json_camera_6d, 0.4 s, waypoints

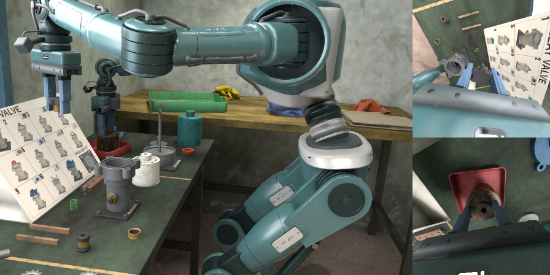R -338 -25 1332, -5 96 26, 29 -24 93, 48. L -324 -68 859, -5 96 26, -82 -19 54, 37. Base. Camera 1057, 5 -96 -26
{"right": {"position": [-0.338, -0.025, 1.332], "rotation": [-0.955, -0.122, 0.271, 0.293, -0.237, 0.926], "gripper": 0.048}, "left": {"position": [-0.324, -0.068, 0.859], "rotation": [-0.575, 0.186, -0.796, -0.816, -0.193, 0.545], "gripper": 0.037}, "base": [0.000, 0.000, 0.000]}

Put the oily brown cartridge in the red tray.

{"right": {"position": [-0.333, -0.055, 1.321], "rotation": [-0.955, -0.119, 0.272, 0.294, -0.238, 0.926], "gripper": 0.048}, "left": {"position": [-0.324, -0.068, 0.859], "rotation": [-0.575, 0.187, -0.796, -0.816, -0.192, 0.545], "gripper": 0.032}, "base": [0.000, 0.000, 0.000]}
